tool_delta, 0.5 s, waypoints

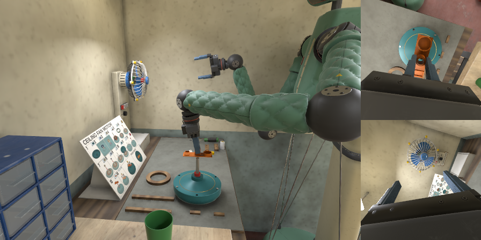R 104 56 1299, -97 16 19, 23 90 37, 110. L 70 363 839, 20 98 -1, -9 1 -100, 24. Base. Camera 1403, 0 27 96, 100 0 0

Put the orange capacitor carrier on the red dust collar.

R500500501 L498505515500500500476 B500500500
